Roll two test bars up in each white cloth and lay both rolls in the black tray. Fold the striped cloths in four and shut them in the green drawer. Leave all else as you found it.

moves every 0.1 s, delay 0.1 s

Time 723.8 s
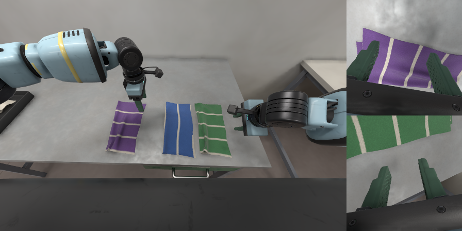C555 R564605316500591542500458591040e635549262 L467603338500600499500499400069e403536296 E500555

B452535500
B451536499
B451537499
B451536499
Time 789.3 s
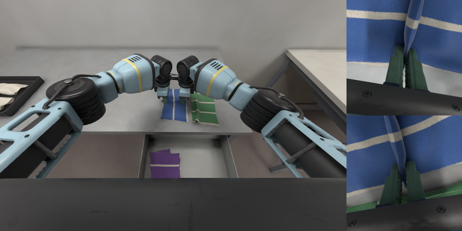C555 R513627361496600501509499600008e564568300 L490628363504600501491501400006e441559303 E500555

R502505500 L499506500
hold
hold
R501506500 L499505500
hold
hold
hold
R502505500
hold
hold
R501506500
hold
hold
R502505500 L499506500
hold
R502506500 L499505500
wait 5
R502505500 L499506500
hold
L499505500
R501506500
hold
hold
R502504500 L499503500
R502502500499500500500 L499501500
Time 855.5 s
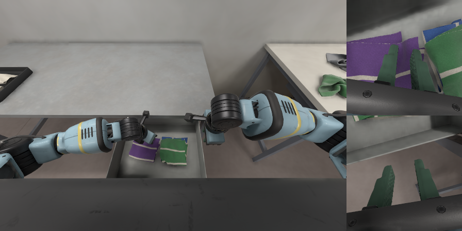C555 R534615306501598517501483598030e609570284 L472648320520593532585499448019e390585274 E500555

L482479493500507505504
L478482494500510506500
L475484495500513507500
L472485495500514508500
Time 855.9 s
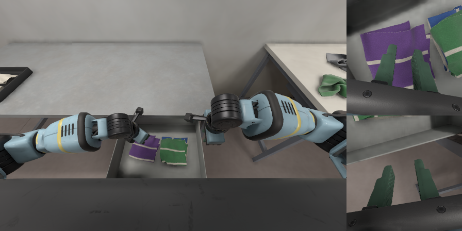C555 R534615306501598517501483598030e609570284 L464638317517594530580505440023e383578273 E500555

L472485495499513509500e483478495
L473485495499513509500e485478495
L473485496499514508504
L473485496499514508500
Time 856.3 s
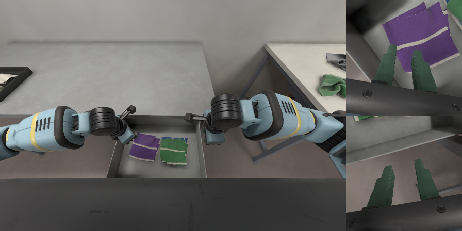C555 R534615305501599517501483599030e609570284 L452631315511596527564514425023e376569270 E500555

L473486495499513508500
L473485495498513507500
L473485495498513507503
L474486495498513507500
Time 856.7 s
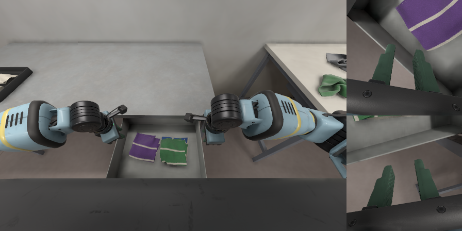C555 R534615306501598517501483598030e609570284 L440625313505597524545519413027e369562265 E500555

L476487496498512507500
L482490497499508505500
L488493498499505503500
hold
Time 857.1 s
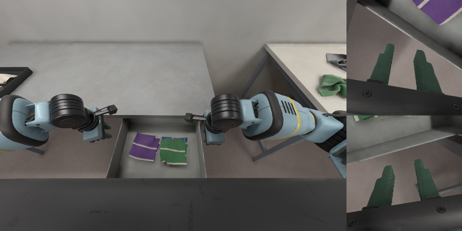C555 R534615306501598517501483598030e609570284 L430619311500598521528520406030e365557259 E500555

hold
L500500501
hold
B499500500
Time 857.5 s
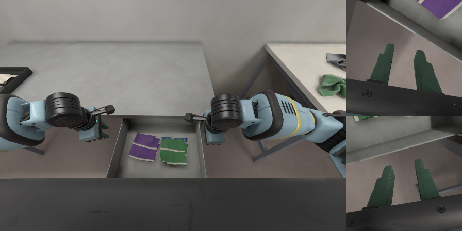C555 R534615306501598517501483598030e609570284 L429618311499598520526520406030e364556259 E500555

B493499500
B481497500
B467495500
B454493501
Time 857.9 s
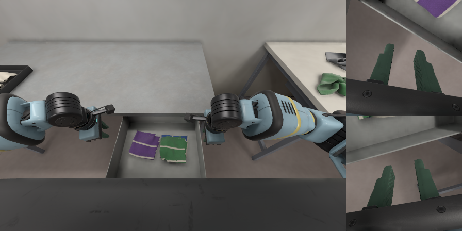C555 R534616305501599517501483599030e609570285 L429619311500598520526519405030e364556259 E500555

B446492501
L500499498 B441492501
B439492501
B441491501
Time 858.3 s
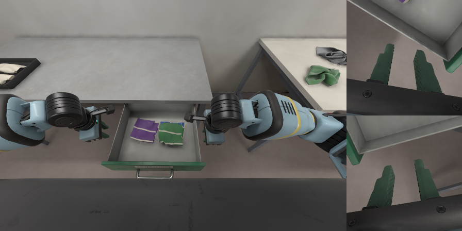C555 R534616305501599517501483599030e609570287 L429618311499598520526520406030e364556262 E500555

B447492500
B455493500
B466495500
L499501502500501500500 B480497501
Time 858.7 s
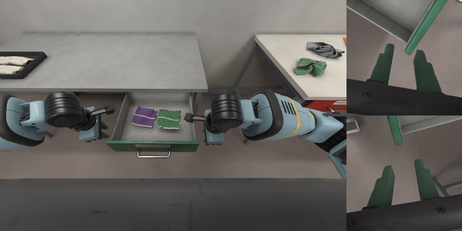C555 R534615306501598518501482598030e609571287 L429618311499598521526520406030e364556261 E500555

B493499500
L500502503
hold
hold
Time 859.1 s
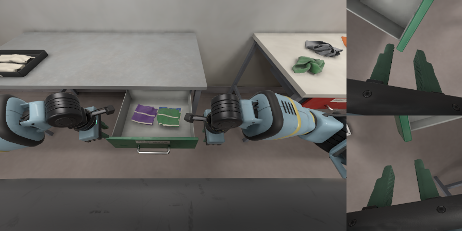C555 R534616305501598517501483598030e609570284 L429618311500598521525520405030e364556258 E500555

hold
hold
hold
L501500500
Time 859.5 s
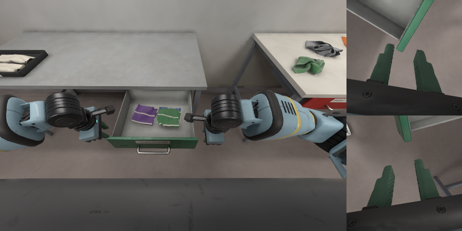C555 R534615306501598517501483598030e609570284 L429618311500598521525520405030e364556259 E500555

L504501499500501500500
L509501497501502500495
L517503495502504501500
L525505492502506501495
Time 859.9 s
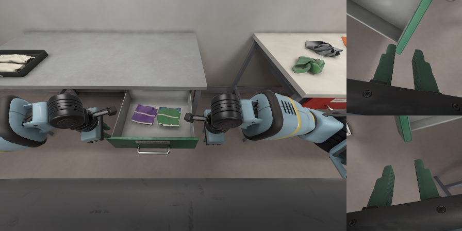C555 R534615306501598517501483598030e609570284 L431619310500598522523521405025e365557260 E500555

L532506490503507502500
L537506489504508502494
L539506489504509502500
L539507489504509502496
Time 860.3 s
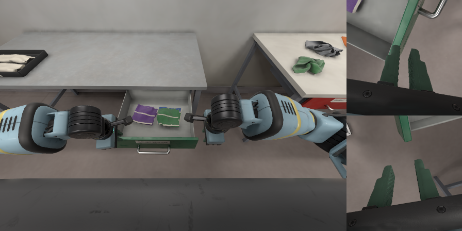C555 R534615306501598517501483598030e609570284 L446621306500596526512526404014e371562268 E500555

L536508490505507502500e527515524
L531510492507506502500e526515520
L525512495510504501500e522517513
L520514497512502501500
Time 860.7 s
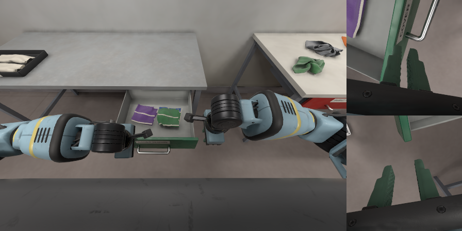C555 R534616305501599517501483599030e609570284 L461625302500594535501535406010e383569278 E500555

L516514498514501500500
L514514499515500500503
L514514500515500500500
L513515501515500500494
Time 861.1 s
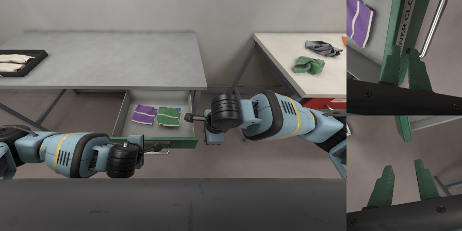C555 R534615305501598517501483598030e609570284 L468632301500584554500554416013e391578280 E500555

L511515502515500499500
L509515502515500499500
L507515504515500500500
L506515505515500500500e513514498
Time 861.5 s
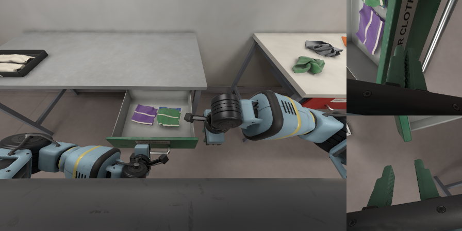C555 R534615305501598517501483598030e609570284 L473638302500570572500572430004e397587278 E500555

L505513504513500500500e511511498
L503510503511500500500e509509497
L502507502508500500500
L501505502504500500500
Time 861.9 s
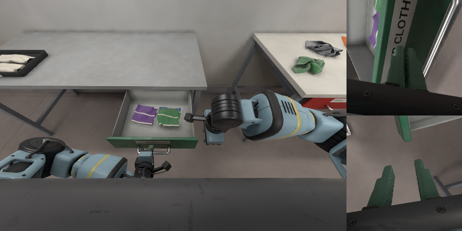C555 R534615306501598517501483598030e609570284 L474644303500555583500583445004e402592277 E500555

L501503501502500500500
hold
L500500500
hold
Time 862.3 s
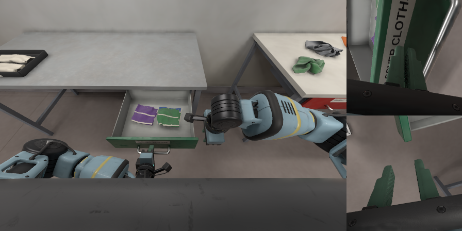C555 R534616306501598517501483598030e609570284 L475645304500553585500585447004e403594277 E500555

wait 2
L500500503
L500500506
L500500507
L500500508
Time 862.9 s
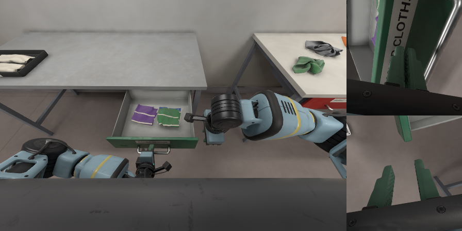C555 R534616306501598517501483598030e609570284 L475645305500553585500585447004e403593277 E500555

L500500509
L500500509
L500500511
L500500514
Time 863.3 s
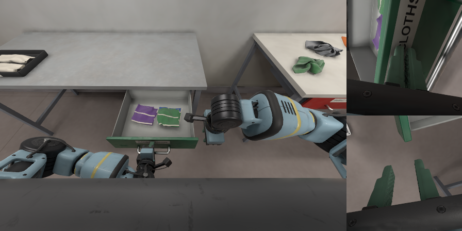C555 R534616306501598517501483598030e609570284 L475645309500553585500585447004e403592278 E500555

L500500519
L500500522e500492507
L500500525e500491508
L500500527e501491507
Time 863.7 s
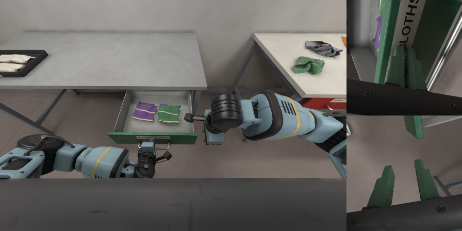C555 R534616306501598517501483598030e609570284 L475645316500553585500585447004e403590280 E500555

L500500528e501492507
L500500528e501492507
L500500528
L500500528
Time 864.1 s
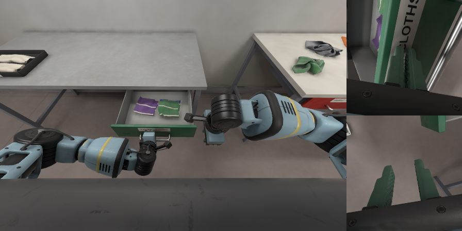C555 R534616305501599517501483599030e609570284 L475645327501553585500585447004e403586283 E500555

L500500528
L500500528
L500500528e505493507
L500500528e506492508
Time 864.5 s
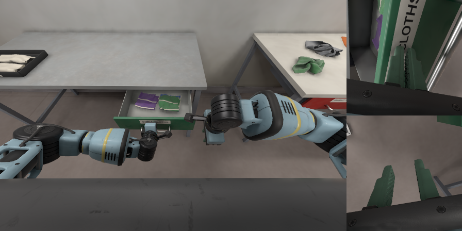C555 R534615306501598517501483598030e609570284 L475645340500553585500585447004e405584285 E500555

L500500528
L500500528
L500500527
L500500527
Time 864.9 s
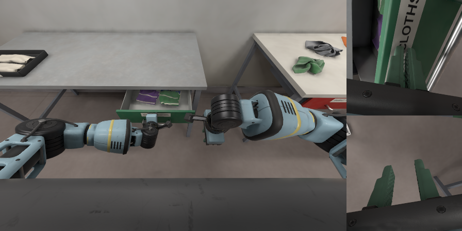C555 R534615306501598517501483598030e609570284 L475645352500553585500585447004e408582288 E500555

L500500528
L500500528e510494507
L500500527e511494508
L500500527e512496506
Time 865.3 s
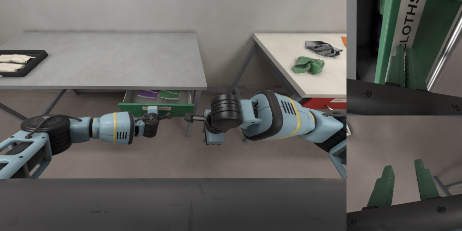C555 R534615306501598517501483598030e609570284 L475644364500553585500585447004e412580291 E500555

L500500527e513497505
L500500528
L500500526
L500500523
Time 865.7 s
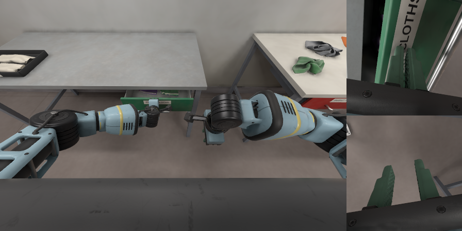C555 R534616306501598517501483598030e609570284 L475645376500553585500585447004e417579293 E500555

L500501520
L500501517
L500500513
L500500510
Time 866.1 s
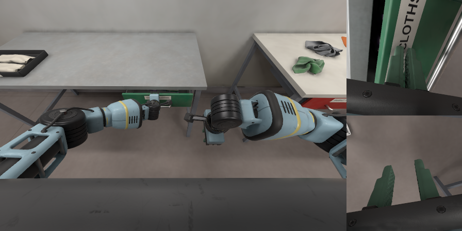C555 R534616306501598517501483598030e609570284 L475645385500553585500585447004e423579294 E500555

L500500506
L500500503
hold
hold
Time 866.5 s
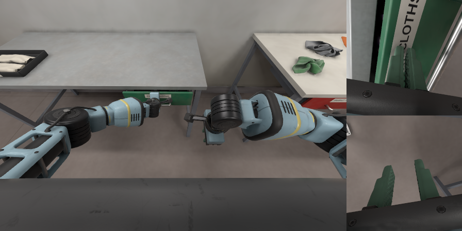C555 R534616306501598517501483598030e609570284 L475645387500553585500585447004e425579295 E500555

L500500502
L500500504
L500500505
L500500505
L500500505
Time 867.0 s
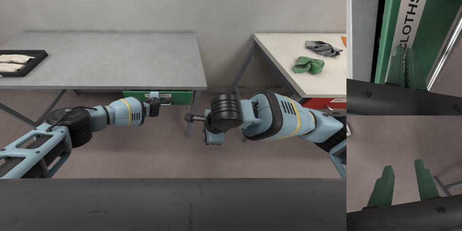C555 R534616306501598517501483598030e609570284 L475645389500553585500585447004e426579295 E500555

L500500506
L500500506
L500500505
L500500505
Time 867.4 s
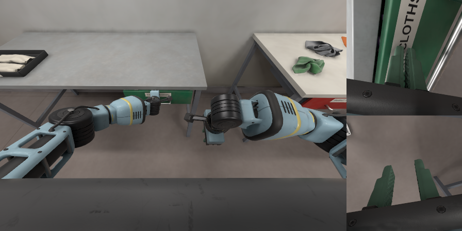C555 R534616306501598517501483598030e609570284 L475645391500553585500585447004e428579295 E500555

L500500505
L500500506
L500500505
L500500505
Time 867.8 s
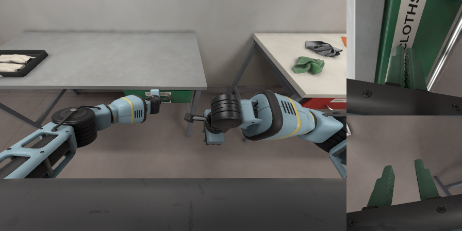C555 R534616306501598517501483598030e609570284 L475645393500553585500585447004e430579295 E500555

L500500505
L500500506
L500500505
L500501505
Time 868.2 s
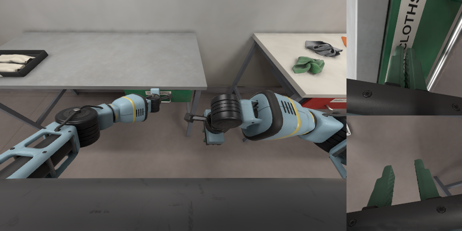C555 R534616306501598517501483598030e609570284 L475645395500553585500585447004e432579296 E500555

L500500505
L500500505
L500500506
L500501501
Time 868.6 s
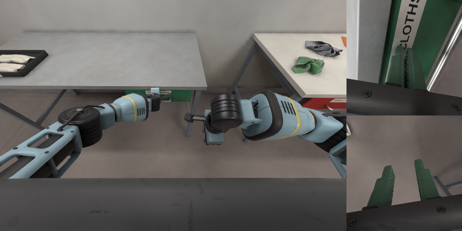C555 R534616306501598517501483598030e609571285 L475645396500553585500585447004e434579296 E500555

L500501500
hold
hold
hold
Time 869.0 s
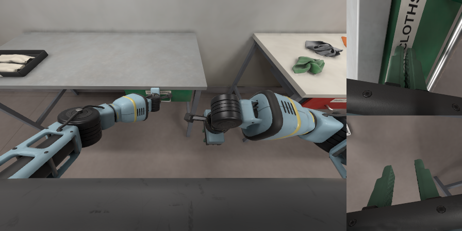C555 R534616306501598517501483598030e609570284 L475645396500553585500585447004e433579296 E500555

hold
L500500498
L500499494500500500504
L499497488
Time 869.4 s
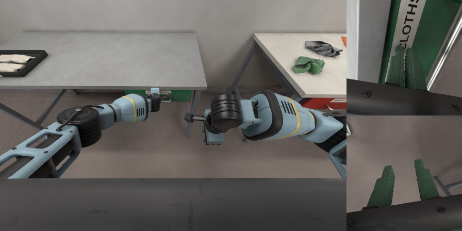C555 R534616306501598517501483598030e609570284 L475644395500553585500585447004e433579295 E500555

R500500500500500500503 L497496482499500500508
L495495477
R500500500500500500508 L493493473498500500511
L489491469495500500500
